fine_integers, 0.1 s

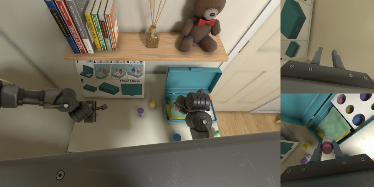R 392 -259 936, 29 2 -96, -58 -79 -19, 34. L 436 221 886, 37 -4 -93, -93 7 -37, 32. Base. Head -6 60. Camera 116 -6 1619, 49 -5 -87, -10 -99 0
39187,-25874,93616,-28432,9642,-4139,3357,43559,22136,88573,-19490,20972,-4130,3228,0,0,0,-1006,10521

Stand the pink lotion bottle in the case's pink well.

41187,-31038,93605,-28330,10944,-4343,2787,43553,22122,88575,-19490,20972,-4127,3228,6,-1,-3,-999,10513
